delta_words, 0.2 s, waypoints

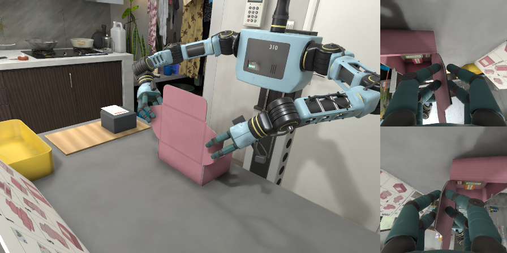R -106 358 870, 29 67 -68, 83 18 53, 6, tips 18 -11 131, 19 11 131, -19 11 131, -19 -10 132. L 101 359 659, -68 67 31, -55 -18 -82, 9, tips 18 13 131, 19 -13 131, -19 -12 131, -19 12 131. Base. Camera 1334, 3 40 91, 100 -8 0

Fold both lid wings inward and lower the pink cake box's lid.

R right 0 close 6t500505500i500495500m500495500r500505500 L right 0 close 7t500496500i500504500m500504500r500496500 B500500500
